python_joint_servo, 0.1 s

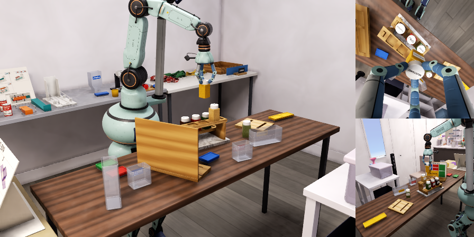R joints -32 0 110 -4 64 -62, 329 203 1130, 0 1 -100, -9 100 1, 34, tips 0 -25 146, 22 13 146, -21 13 146. Torso joints 282. Base. Camera 1535 -922 1470, -75 59 -31, 62 78 -2
arm.servo_j([-0.564, -0.006, 1.912, -0.068, 1.118, -1.076])
arm.gripper.move(0.034)
arm.move_thumb(0.000, -0.025, 0.146)
arm.move_index(0.022, 0.013, 0.146)
arm.move_middle(-0.021, 0.013, 0.146)
torso.move(0.282)
base.move(0.000, 0.000, 0.000)

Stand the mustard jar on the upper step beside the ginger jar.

arm.servo_j([-0.463, 0.014, 1.866, -0.060, 1.141, -1.095])
arm.gripper.move(0.019)
arm.move_thumb(0.000, -0.010, 0.140)
arm.move_index(0.004, 0.002, 0.137)
arm.move_middle(-0.003, 0.002, 0.137)
